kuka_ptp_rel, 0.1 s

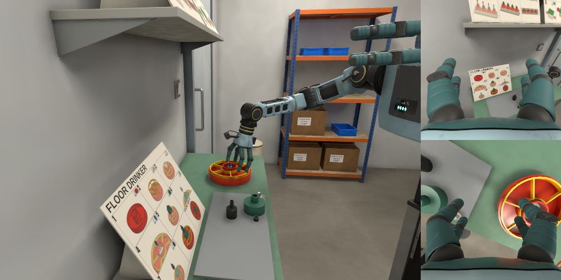R joints 9 65 -18 98 61 -73 99, 471 -425 122, 25 1 -97, 12 -99 2, 89, tips 19 -53 132, 19 53 131, -19 53 131, -19 -53 131. L joints 46 83 -21 138 -105 28 -61, 477 151 567, 76 -65 -7, -65 -76 1, 112, tips 19 66 131, 19 -66 131, -19 -66 131, -19 66 131. Torso joints 845. Base. Camera 814 531 560, -22 -92 -31, -97 24 -1

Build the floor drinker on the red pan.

R: PTP_REL {A1 3.25, A2 -3.28, A3 -3.10, A4 0.09, A5 -1.74, A6 -3.77, A7 -0.38}
R: GRIP(90.0)
